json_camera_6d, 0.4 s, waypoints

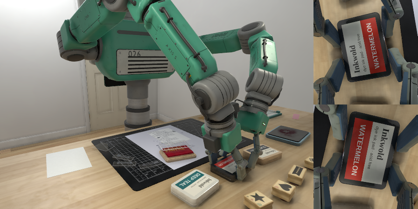R 179 161 513, 27 87 42, 62 18 -76, 66. L 214 144 538, -37 93 -8, -62 -18 76, 66. Base. Camera 1042, 0 -97 -23
{"right": {"position": [0.179, 0.161, 0.513], "rotation": [0.738, -0.466, 0.488, 0.620, 0.184, -0.763], "gripper": 0.066}, "left": {"position": [0.214, 0.144, 0.538], "rotation": [-0.691, -0.330, -0.643, -0.621, -0.185, 0.762], "gripper": 0.066}, "base": [0.000, 0.000, 0.000]}

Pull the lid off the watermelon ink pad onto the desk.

{"right": {"position": [0.178, 0.161, 0.512], "rotation": [0.759, -0.461, 0.460, 0.613, 0.267, -0.744], "gripper": 0.051}, "left": {"position": [0.212, 0.142, 0.538], "rotation": [-0.718, -0.341, -0.606, -0.613, -0.100, 0.783], "gripper": 0.051}, "base": [0.000, 0.001, 0.000]}
